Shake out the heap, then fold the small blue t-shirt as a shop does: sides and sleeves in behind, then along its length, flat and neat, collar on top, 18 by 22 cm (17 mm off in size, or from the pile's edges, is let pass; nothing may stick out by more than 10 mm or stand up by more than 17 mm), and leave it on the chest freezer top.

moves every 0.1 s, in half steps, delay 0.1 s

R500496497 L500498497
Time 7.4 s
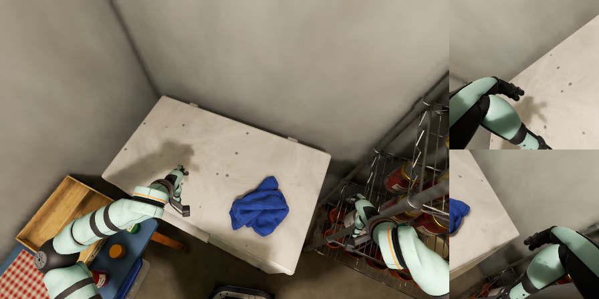C561 R575675286500600500513500599081t513490603i518589604m503590605e620642206 L453671310500600500487500401081t513510603i518411604m503411605e383651261

L499496499 B501504496
B504514487
B508528475
R486496503 B512540464
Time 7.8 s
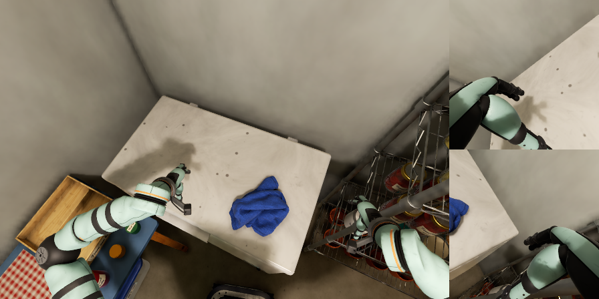C561 R576676285499600500516500599081t513490603i518589604m503590605e618642205 L454671312499600500484500401081t513510603i518411604m503411605e382651263

B515549456
B517554450
B518556448
B518554450
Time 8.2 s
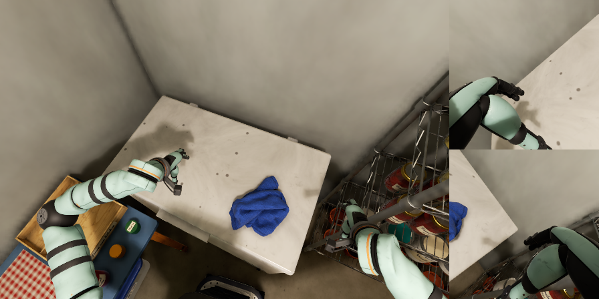C561 R567675283500600500529500596081t513490603i518589604m503590605e601643198 L450671327500600500471500404081t513510603i518411604m503411605e375651286

B516549455
B512540464
B508528475
B504514487
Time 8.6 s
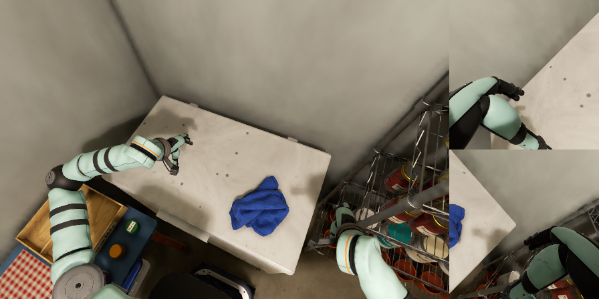C561 R561675282500600499541500591081t513490603i518589604m503590605e583643192 L451672340500600499459500409081t513510603i518411604m503411605e371651310

hold
hold
hold
hold
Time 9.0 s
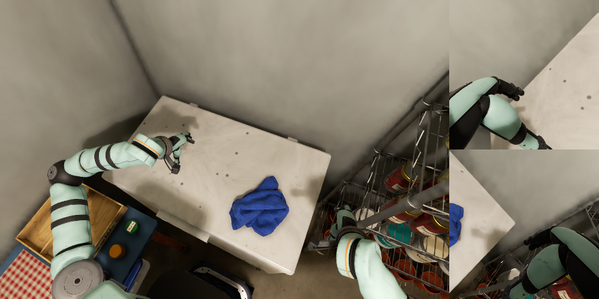C561 R562675280500600500543500590081t513490603i518589604m503590605e580642190 L452671340500600500457500410081t513510603i518411604m503411605e371651315

R493496504
hold
hold
hold
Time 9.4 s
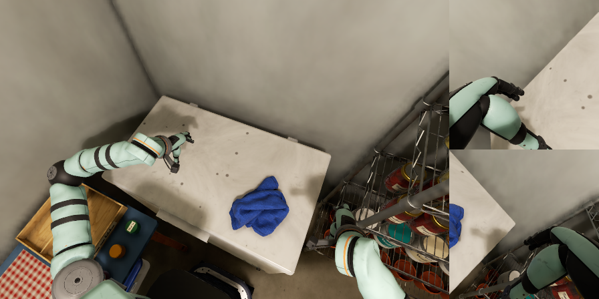C561 R561675281500600500543500591081t513490603i518589604m503590605e580642191 L451671341500600500457500409081t513510603i518411604m503411605e371651314

hold
R499498499
R490498502497498500500 L504500498499506501500
R480498503494494500500 L511502497497514503500
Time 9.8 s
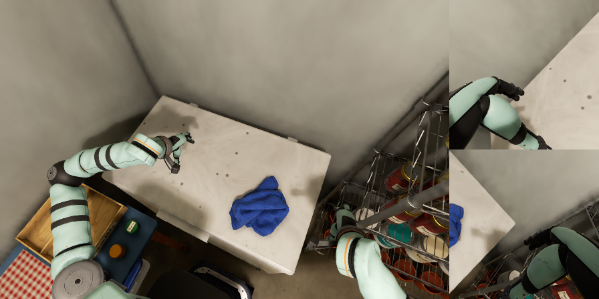C561 R561675281500600500542501591081t513490603i518589604m503590605e580643191 L452671340500600500457500410081t513510603i518411604m503411605e371651314

R471500508492492503500 L518504492496522507500
R464502510489490503500 L525504491495526509500
R462502511489490503500 L528506491495528509500
R459500511489490503500 L528506491495528509500
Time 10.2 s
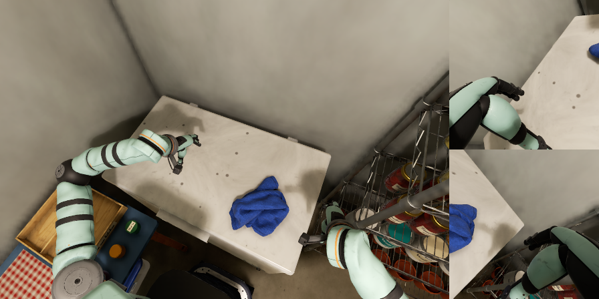C561 R555676283499600492536508593081t513490603i518589604m503590605e580643197 L457673339494600496442494418081t513510603i518411604m503411605e375653316

R459500511487490505500 L527506489493530507500
R461502510487490505500 L525506491495530506500
R461502510489488503500 L525506491496528507500
R461500510489488503500 L528506491495528509500
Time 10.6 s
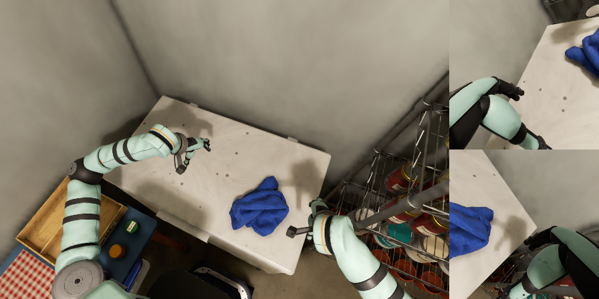C561 R546677285497598482529518594081t513490603i518589604m503590605e579644206 L463675338487599494426486434081t513510603i518411604m503411605e382655318

R461502510489490503500 L528506491495530509500
R459502511489490503500 L528504491495528509500
R459502511489488503500 L527506489495528509500
R461502510487490505500 L527506489493530507500e544516503
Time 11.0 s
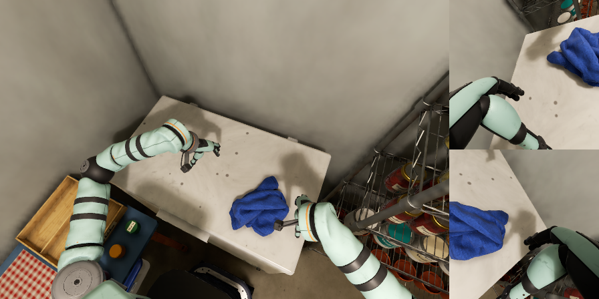C561 R537678287497596473520527594081t513490603i518589604m503590605e577643215 L469676336478597493415478452081t513510603i518411604m503411605e390656320

R461502510487490505500 L527506489493528507500
R459502511489490503500 L527506489495528509500
R459502511489488503500 L527504489496530507500
R461500510490490505500 L527506489496528507500
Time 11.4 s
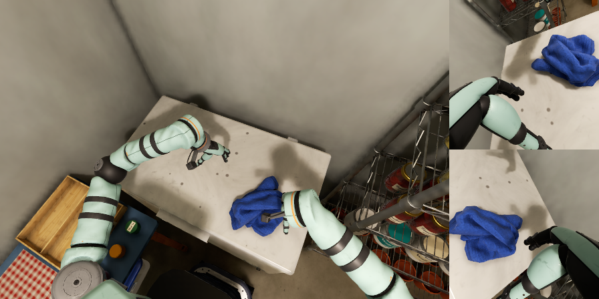C561 R529679289497593464512536592081t513490603i518589604m503590605e574643225 L475678335471595494408470474081t513510603i518411604m503411605e399658320

R468502505492492503500 L521504492496522507500
R477500504493494502500 L514502494496516504500
R487498502 L505500494499508501500
hold
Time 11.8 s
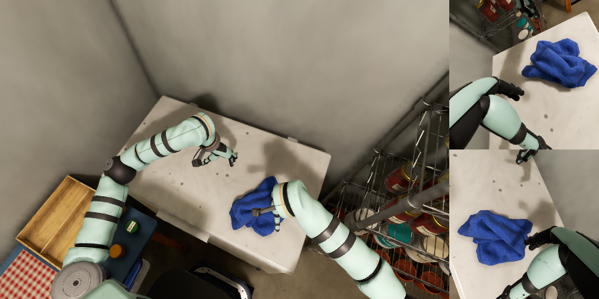C561 R523680291497591458506542590081t513490603i518589604m503590605e570643231 L480680334466594496407466490081t513510603i518411604m503411605e407658320

hold
L499496499
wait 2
R499496499 L497496497
R497494497 L497494497
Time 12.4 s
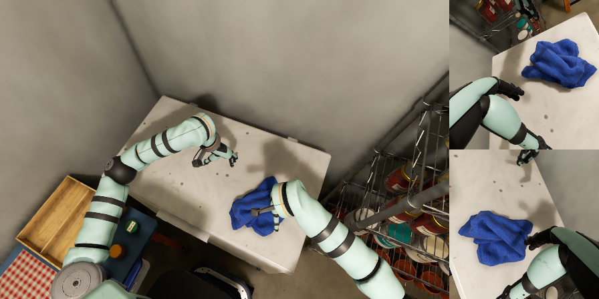C561 R523680291497591458506542590081t513490603i518589604m503590605e570643232 L480680333466594496407466490081t513510603i518411604m503411605e407658320

hold
hold
hold
L504500501500504497500t500495501i500505501m500506500
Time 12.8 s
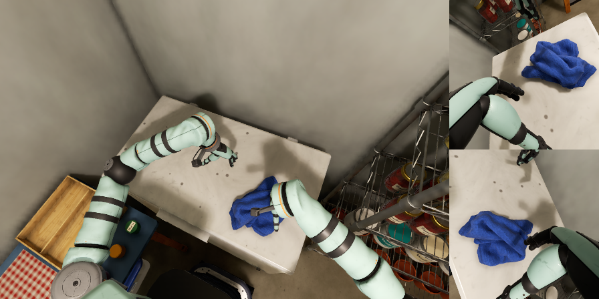C561 R522679291497591458506542590081t513490603i518589604m503590605e570642232 L479679333466594496407466490081t513510603i518411604m503411605e407658320

L513502504498510493500t500489501i500511501m500511500
L521508506498516487500t500489501i500513501m500512500
L526516508498520484500t500488500i500511500m500512500
L530520506497522483500t500489500i500511500m500512500
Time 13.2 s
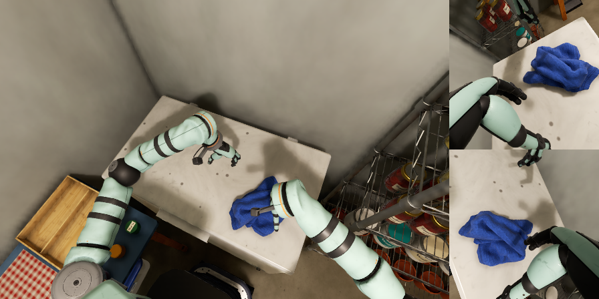C561 R522679291497591458506542590081t513490603i518589604m503590605e570642232 L484681335472596498404472499064t513499605i518424606m503422605e409661319

L531522505497522483500t500496500i500502500m500502500
L530526503497522483500t501482498i500511499m500506499
L528530502497522483500t500497500i500503500m500503500
L528534499498522482500t500487498i500509499m500507499
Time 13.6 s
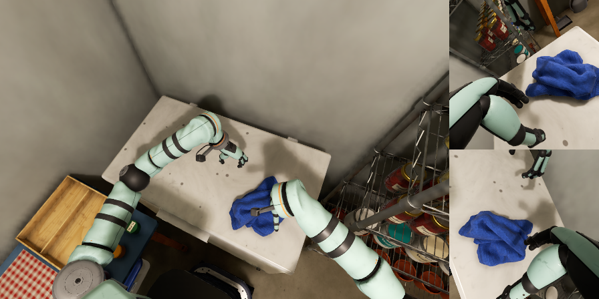C561 R522680291497591458506542590081t513490603i518589604m503590605e570642232 L491687337484599499402485516041t513486604i518434605m504431605e414669318

L528534499498524482500t499505500i500498500m500501500
L528538496497522483500i500497500
L528540493497522483500
L527540492497522483500
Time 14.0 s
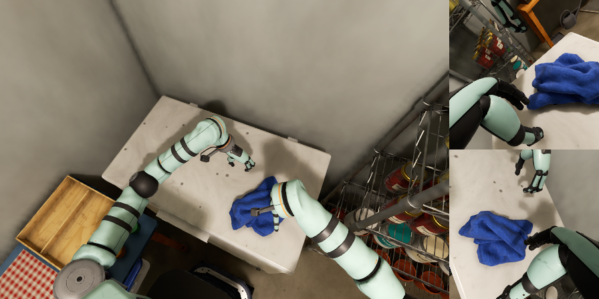C561 R522679291497591458506542590081t513490603i518589604m503590605e570642232 L498696337497600498406498533041t512487604i518434605m504433605e418677315

L525542491497522483500
L527546489495522482500
L528548488492520482500
L526556486491520483500
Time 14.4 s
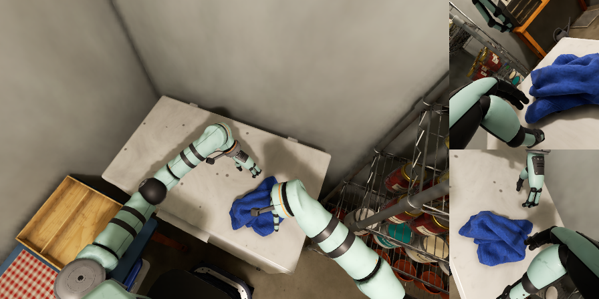C561 R522679291497591458506542590081t513490603i518589604m503590605e570642232 L505707335510599493413512548044t512489604i518433605m504433605e424683311

L526560486491518483500
L522550488493514487500
L515536490495512490500
L505516491
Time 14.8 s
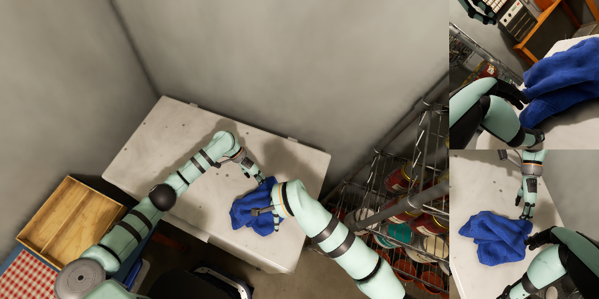C561 R523680291497591458506542590081t513490603i518589604m503590605e570642232 L511719333519597485422524558044t512489604i518433605m504433605e432686306

L498502496
hold
hold
R499498499
hold
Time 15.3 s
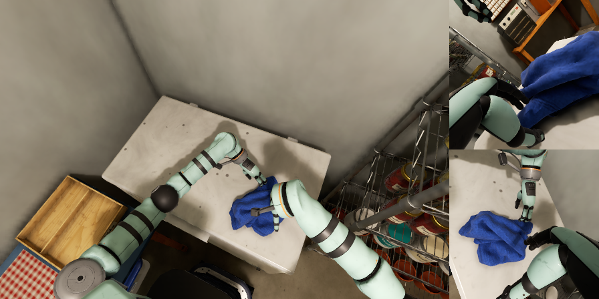C561 R523680291497591458506542590081t513490603i518589604m503590605e570642232 L512721332520597484423526559044t512489604i518433605m504433605e434685305

L496496496
hold
L494496497
hold
L496496496
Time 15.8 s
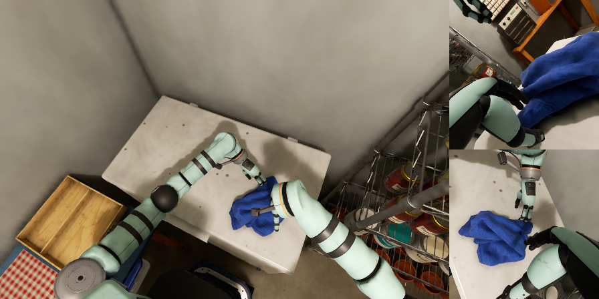C561 R523680291497591458506542590081t513490603i518589604m503590605e570643232 L512721332520597485423526559044t512489604i518433605m504433605e434685305

hold
R499504499 L497504497e511502497
R500518500e501494499 L497520497499500501500e513526495
R500536500499500501500e501494499 L499536499e507554501
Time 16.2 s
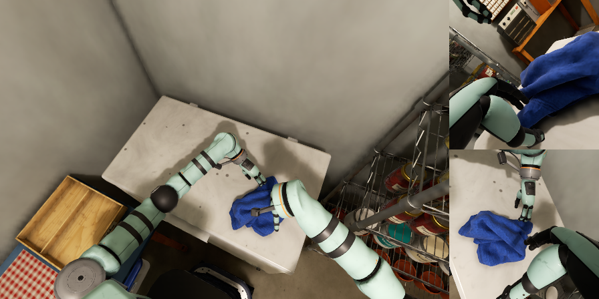C561 R523680291497591458506542590081t513490603i518589604m503590605e570643232 L512721332520597485424526559044t512489604i518433605m504433605e434686305

R499540501e503510503 L499542499e502570507
R497532500e504516504 L499532499e498566511
R496516496501500499500e503508500 L497516500e496544510
Re499496499 L496498496501500499500e497516506
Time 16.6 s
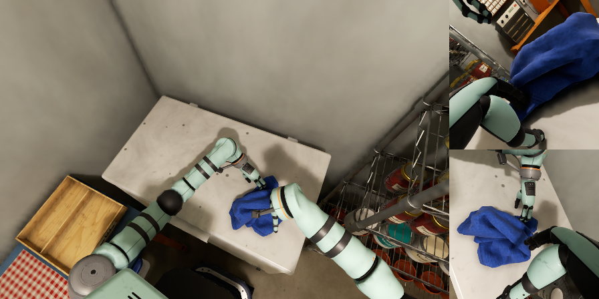C561 R523689291497590457506543590081t513490603i518589604m503590605e571644231 L512730332520597484423525559044t512489604i518433605m504433605e434700306

hold
R497494497
hold
hold
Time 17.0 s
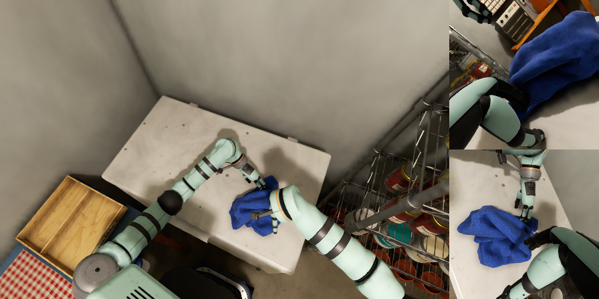C561 R523689290497591458506542590081t513490603i518589604m503590605e571643231 L512730332520597485423525559044t512489604i518433605m504433605e433703307

L500502497496502496500
L501506496493502490500
L505512491490502488500t500499501
L508520488487504485500
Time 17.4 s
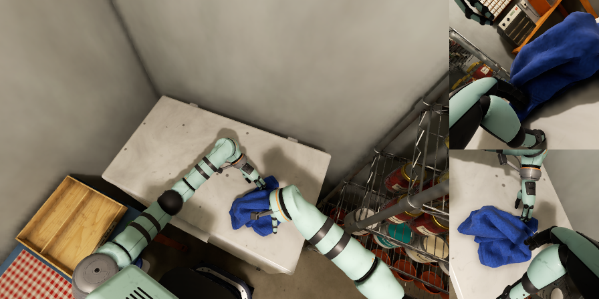C561 R522689290497591458506542590081t513490603i518589604m503590605e571643231 L512730332523596482425529559045t513491604i518433605m504433605e434703306

L510524490487504485500
L510530490490502488500t501498501
L508530491491502492500
R504500501 Lt500504501
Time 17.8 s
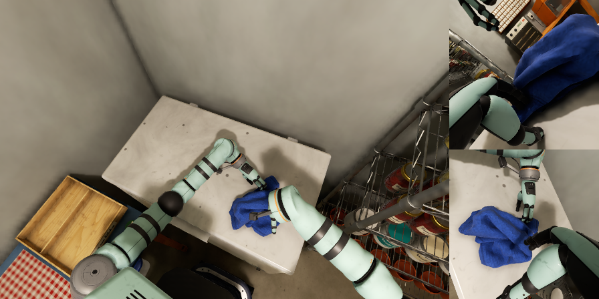C561 R522689290497591458506542590081t513490603i518589604m503590605e571643231 L513730331531592476429540558039t513484604i518433605m504433605e435702306

Lt499509502
L504520490t499514502
Lt498519502
Lt498522502
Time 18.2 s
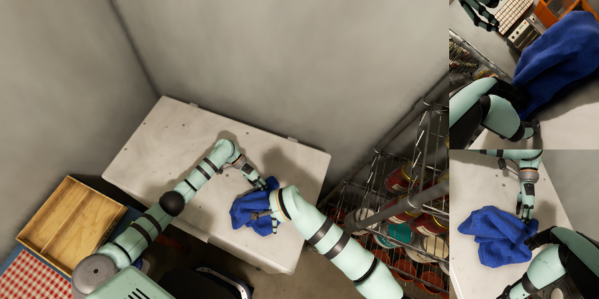C561 R522690291497591458506543590081t513490603i518589604m503590605e571643231 L514731331532591473430542558030t514475603i518433605m504433605e436702306

Lt498525502
L498516496t498507503i500504500m500504501
L498512496t499504502i500505500
L500508494t499502502i500505500m500505500
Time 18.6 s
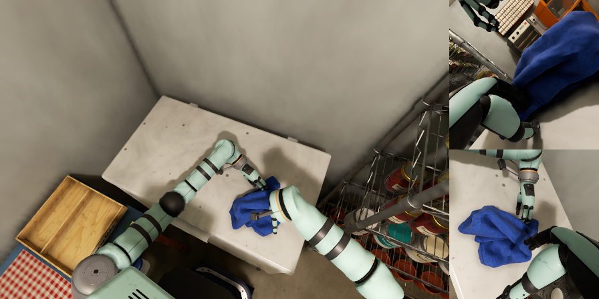C561 R522689290497591458506542590081t513490603i518589604m503590605e571643231 L514731330532591473430542558028t514475603i518435605m504435605e436702305

L504504493t499502502i500505500m500506500
L504500490i500505500m500506500
L505500489t499501501i500505500m500505500
L507502487t499499501i500505500m500506500
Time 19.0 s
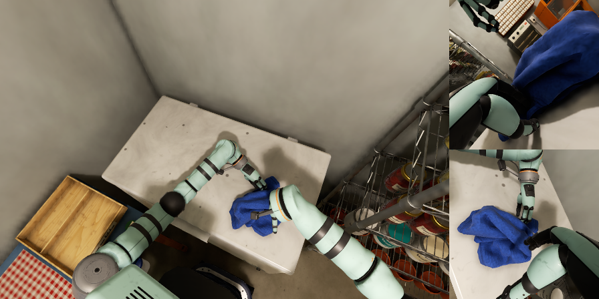C561 R523689291497591458506543590081t513490603i518589604m503590605e571643231 L515731330532591473430542558020t513474604i518441605m504441606e436703305

L505502489t499498500i500505500m500506500
L503502491t499498500i500505500m500506500
Lt500497500i500505500m500506499
Li500505500m500506500
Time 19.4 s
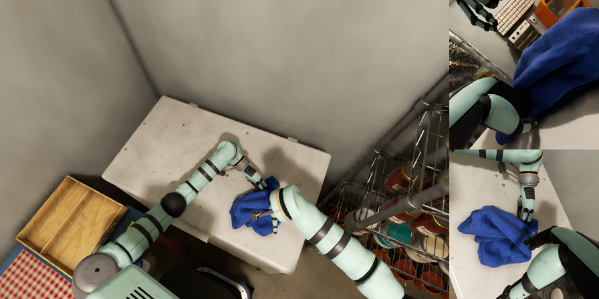C561 R523689291497591458506542590081t513490603i518589604m503590605e571643231 L516731328533591473430542558010t513470604i518447605m504448606e436703304

L498500496t500498501i500505500m500505500
Lt500497501i500506500m500505500
Lt500497501i500506500m500506500
Lt500495500i500507500m500506500
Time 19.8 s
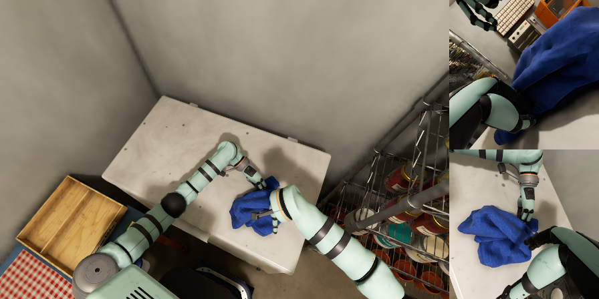C561 R523689291497591458506542590081t513490603i518589604m503590605e571643231 L516731328533590473430543558001t513467605i518452606m504455606e437703304

Lt500494499i500508498m500506499
Lt500493499i500509497m500505499
Lt501483494i499512495m500506496
Lt503467484i497521489m501511493
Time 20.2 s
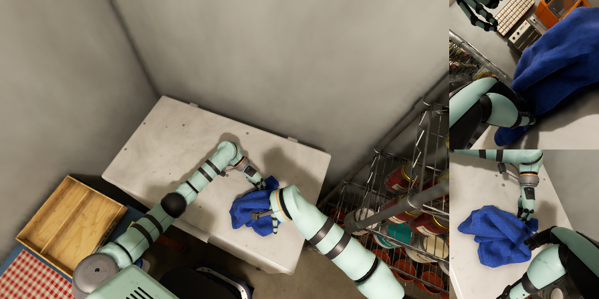C561 R523689291497591458506542590081t513490603i518589604m503590605e571643231 L517731328533590473430543558000t513467606i519456606m503459606e437703304

Lt506455471i495529482m502515490
Lm501511493
hold
Lt507461473m501508495
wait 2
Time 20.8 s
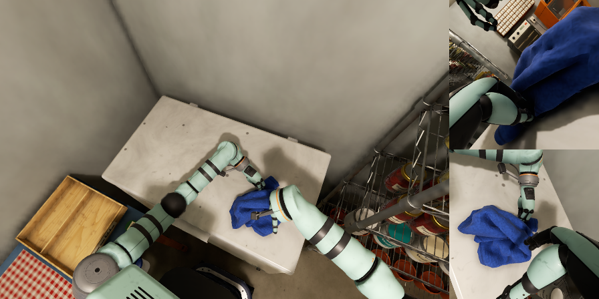C561 R523689291497591458506542590081t513490603i518589604m503590605e571643231 L517731328533590473430543558000t512461604i519456606m504466602e437703304

hold
hold
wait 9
L496492499501500501500
L494486500504500504500
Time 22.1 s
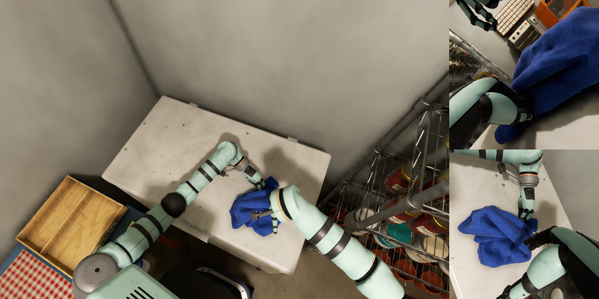C561 R523690291497591458506542590081t513490603i518589604m503590605e571643231 L517731328533590473430543558000t512459604i520455606m504468600e437703304

L492478503506500505500
L489470503507500507500
L489468503507500507500
L490468505506500508500
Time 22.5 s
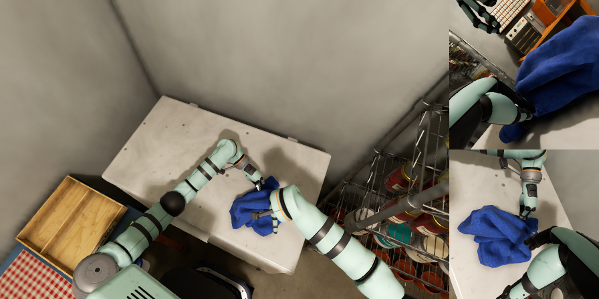C561 R523690291497591458506543590081t513490603i518589604m503590605e571643231 L515728329529593476429537559000t512459604i520455606m504468600e436702306

L492474503504500507500
L493480502504500504500t507472479i496523485
L494488500t507477483i497520487
Lt507478483
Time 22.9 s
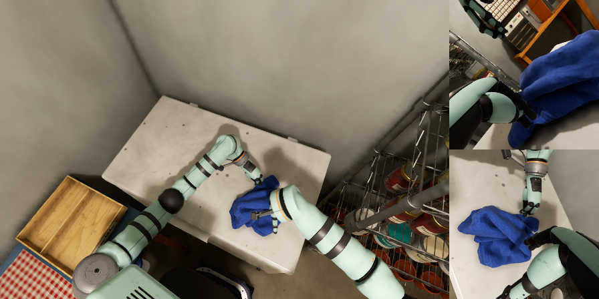C561 R523690291497591458506543590081t513490603i518589604m503590605e571643231 L514723330524595480427531560000t511447598i517465602m504468600e435700307

hold
Lt502509504i500499501m499492504
hold
Lt501510505i500499500m499492504
Lt501510505i500500499m499492503
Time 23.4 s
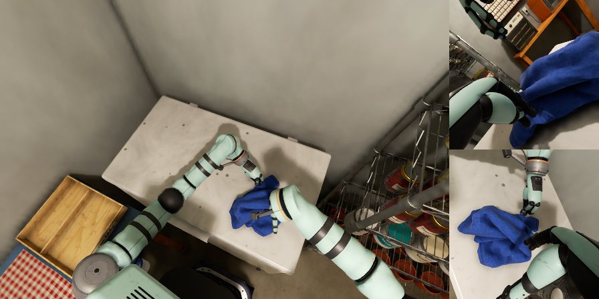C561 R523690291497591458506543590081t513490603i518589604m503590605e571643231 L514722331524595480427531561000t511450600i518460605m504467601e435700307

Lt501508504i500502498m499493503
Lt500513504i501498499m499491503
Lm498492503
Lt500514504i501497499m498492503
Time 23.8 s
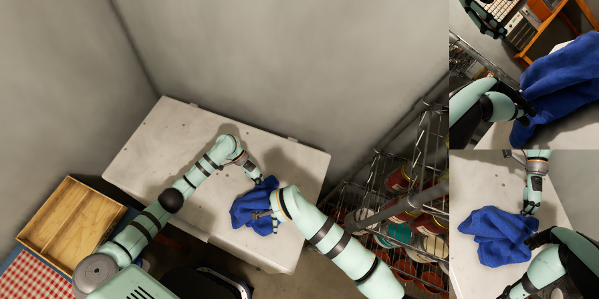C561 R523690291497591458506543590081t513490603i518589604m503590605e571643231 L514722331524595480427531561000t511451601i519460603m504465601e435700307

Lt499512504i501498500
Lt499509504i501502499m498494503
L499496499501498501500t498515504i502497501m498489504
L503492500503494503500t498529506i502479504m498475505
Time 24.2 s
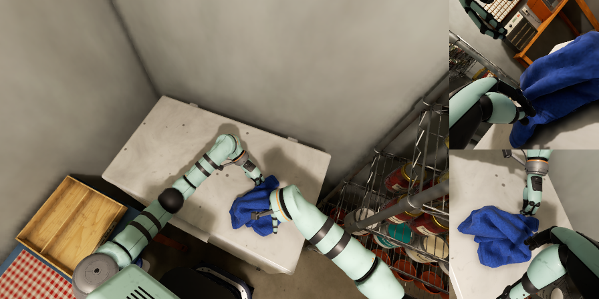C561 R523690291497591458506543590081t513490603i518589604m503590605e571643231 L514722331524595480427531560000t512452602i520462601m503462601e435700307

L507490501504488507500t497539505i502464503m499464503
L509492503506484508500t499538503i500470501m500470500
L509492503506482508500t500524499i499479498m502481498
L510494501507482510500t501513498i498491499m502492499
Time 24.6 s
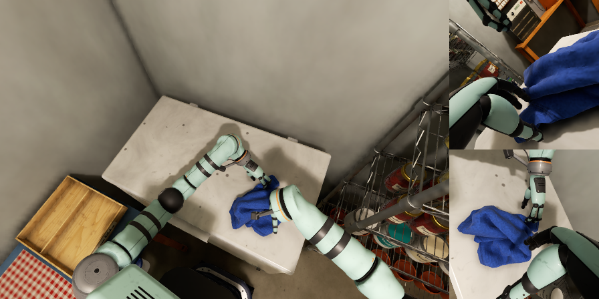C561 R523690291497591458506543590081t513490603i518589604m503590605e571643231 L516721332520597486419525554050t510491607i522429604m501427605e435700308

L511496500507484510500i498495500m501497500
L511498500506484508500t501502499i498499501
L511502500506482508500t501501500
L511504500506482511500t501500500
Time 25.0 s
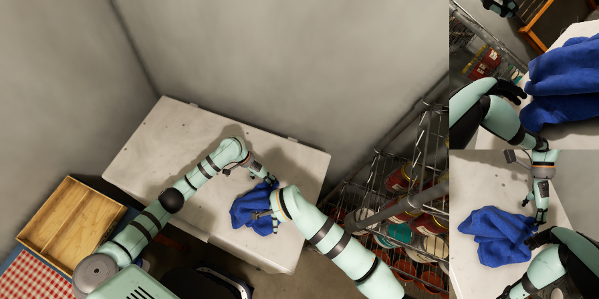C561 R523690291497591458506543590081t513490603i518589604m503590605e571643231 L518722332514599492411516544064t511499605i519422604m503422604e435699307

L508506500505486510500m500501501
L506506500503490506500t501499499i499500501m501501501
L501502499t501500499
L499498499
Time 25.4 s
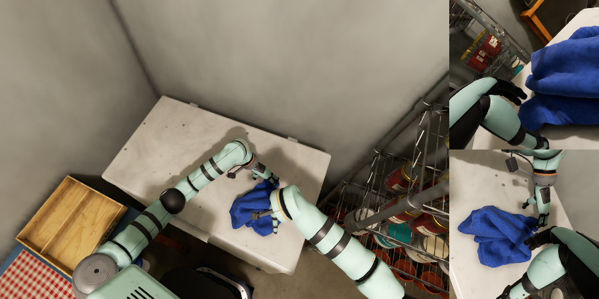C561 R523690291497591458506543590081t513490603i518589604m503590605e571643231 L521724333509600496407509535063t512498605i518422605m503423605e437699307

hold
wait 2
L497500497
L497504497501500501500
L497506497
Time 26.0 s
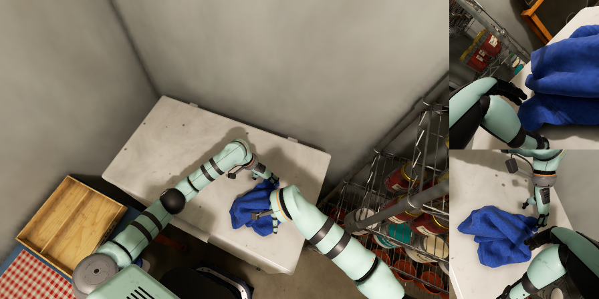C561 R523690291497591458506543590081t513490603i518589604m503590605e571643231 L521724333509600496407509535064t512499604i518422606m504423605e437699307

L499508499
L499508499
L497508497
L497508497
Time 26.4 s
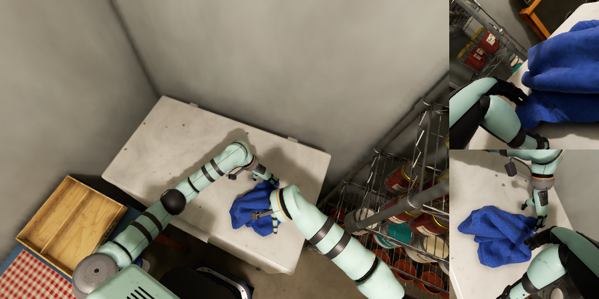C561 R523690291497591458506543590081t513490603i518589604m503590605e571643231 L521727333508600497407509535064t512499604i518422606m504423605e437700306

L497508497
L497508497
L499508499
L499508499
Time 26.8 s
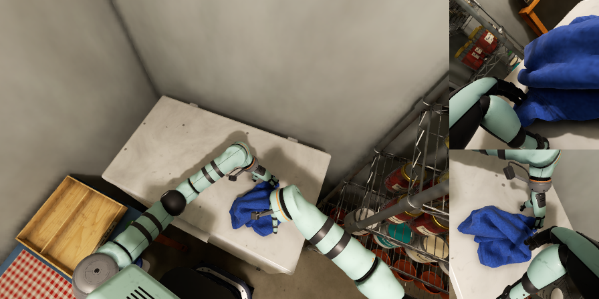C561 R523690291497591458506543590081t513490603i518589604m503590605e571643231 L521729333508600497407509535064t512499604i518422606m504423605e437701306

L497508497
L497508497
L499508499
L499508499
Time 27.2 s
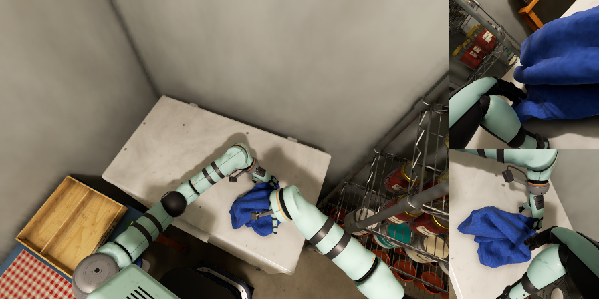C561 R523690291497591458506542590081t513490603i518589604m503590605e571643231 L521732333508600497407509535064t512499604i518422606m504423605e437702305

L496496499
Lt501499500m499500500
hold
hold
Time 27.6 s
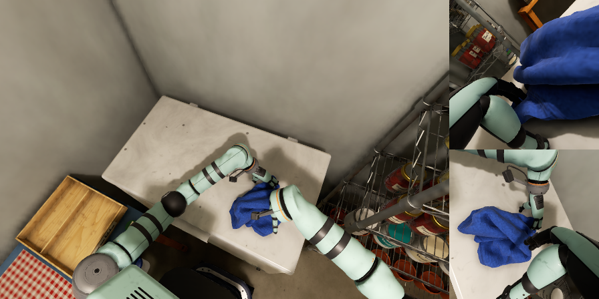C561 R523690291497590458506543590081t513490603i518589604m503590605e571643231 L521732333508600497407508535064t513499604i518422606m503423605e437702305

hold
hold
Lt500495500i500502500m500503500
Lt500494500i500504500m500505500
